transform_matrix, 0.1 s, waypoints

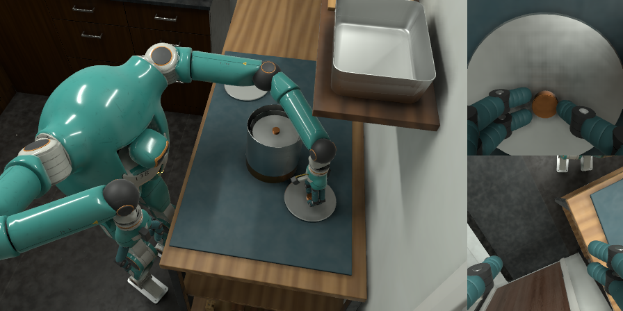R 353 -259 1111, 0 0 -100, 0 100 0, 82, tips 0 -50 146, 12 49 147, -12 49 147. L 588 253 880, 0 0 -100, -74 67 0, 23, tips 0 20 143, 12 -21 145, -12 -20 145. Base. Camera 779 -506 2051, -33 51 -79, 84 55 0
right matrix: -1.000 0.001 0.003 0.353 0.001 1.000 -0.004 -0.259 -0.003 -0.004 -1.000 1.111; gripper: 0.082; thumb: 0.000 -0.050 0.146; index: 0.012 0.049 0.147; middle: -0.012 0.049 0.147
left matrix: -0.673 -0.740 -0.001 0.588 -0.740 0.673 0.004 0.253 -0.002 0.004 -1.000 0.880; gripper: 0.023; thumb: 0.000 0.020 0.143; index: 0.012 -0.021 0.145; middle: -0.012 -0.020 0.145
base: 0.000 0.000 0.000

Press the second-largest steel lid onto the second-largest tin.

right matrix: -1.000 0.001 -0.001 0.353 0.001 1.000 0.000 -0.258 0.001 0.000 -1.000 1.112; gripper: 0.083; thumb: 0.000 -0.051 0.146
left matrix: -0.673 -0.740 0.000 0.588 -0.740 0.673 0.003 0.253 -0.002 0.002 -1.000 0.877; gripper: 0.032; thumb: 0.000 0.025 0.145; index: 0.012 -0.024 0.146; middle: -0.012 -0.024 0.146
